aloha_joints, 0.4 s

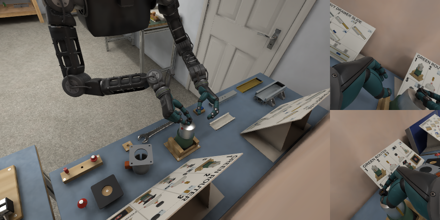R joints 21 12 -51 101 -37 -68 138, 594 4 184, 74 52 -42, 57 -82 0, 9, tips 13 32 123, 17 67 126, 7 44 63, -10 43 56. L joints 7 28 -27 108 7 -34 95, 590 115 153, 45 -76 -47, -86 -51 -1, 30, tips 15 -24 125, 21 -69 125, 4 -69 125, -12 -70 122. Torso joints 412. Camera 891 -379 695, -54 46 -71, 58 81 9
[0.125, 0.492, -0.469, 1.877, 0.122, -0.591, 1.663, 0.31, 0.015, -0.024, 0.125, 0.021, -0.069, 0.125, 0.004, -0.069, 0.125, -0.012, -0.070, 0.122, 0.360, 0.204, -0.890, 1.771, -0.647, -1.179, 2.416, 0.09, 0.013, 0.032, 0.123, 0.017, 0.067, 0.126, 0.007, 0.044, 0.063, -0.010, 0.043, 0.056, 0.412]

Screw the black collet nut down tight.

[0.125, 0.492, -0.469, 1.878, 0.121, -0.591, 1.664, 0.31, 0.015, -0.024, 0.125, 0.021, -0.069, 0.126, 0.004, -0.068, 0.125, -0.012, -0.069, 0.122, 0.359, 0.204, -0.891, 1.783, -0.652, -1.196, 2.411, 0.19, 0.015, 0.022, 0.124, 0.016, 0.070, 0.125, 0.006, 0.043, 0.071, -0.010, 0.041, 0.062, 0.412]
